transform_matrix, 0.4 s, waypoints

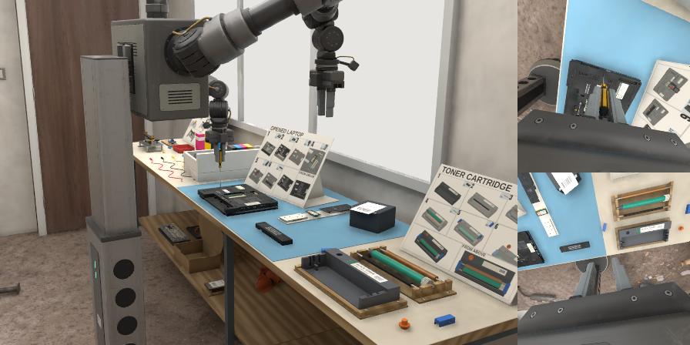R 449 -290 1241, 0 0 -100, 0 -100 0, 30. L 453 456 957, 1 0 -100, 100 3 1, 14. Base. Camera -498 -1609 1457, 47 85 -24, 88 -48 0
right matrix: 1.000 -0.005 0.001 0.449 -0.005 -1.000 -0.001 -0.290 0.001 0.001 -1.000 1.241; gripper: 0.030
left matrix: -0.027 1.000 0.007 0.453 1.000 0.027 0.000 0.456 0.000 0.007 -1.000 0.957; gripper: 0.014
base: 0.000 0.000 0.000

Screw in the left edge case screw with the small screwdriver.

left matrix: -0.839 0.544 -0.002 0.455 0.544 0.839 0.000 0.456 0.002 -0.001 -1.000 0.956; gripper: 0.000
